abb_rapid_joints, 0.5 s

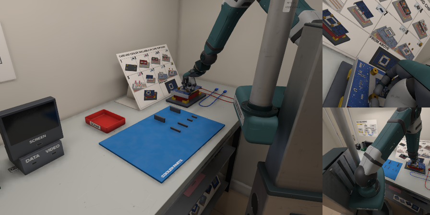R joints -39 43 110 -10 0, 494 371 67, 1 1 -100, 78 63 1, 2, tips 17 34 106, 19 57 108, 7 44 70. Torso joints 714. Base. Camera -591 344 478, 89 14 -43, 16 -99 2
MoveAbsJ [-39.0,42.8,109.6,-9.9,0.0], vmax, fine, tool0;
g_MoveTo 1.6;
Set_thumb [16.6,34.3,106.4];
Set_index [18.9,57.4,108.2];
Set_middle [6.7,44.4,70.0];
Set_torso [714.5];
Set_base [0.0,0.0,0.0];

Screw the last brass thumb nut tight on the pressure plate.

MoveAbsJ [-39.0,42.9,109.5,-9.9,-0.1], vmax, fine, tool0;
g_MoveTo 7.0;
Set_thumb [14.2,31.8,106.3];
Set_index [22.1,61.3,108.1];
Set_middle [6.8,44.4,69.2];
Set_base [-0.1,0.0,0.0];
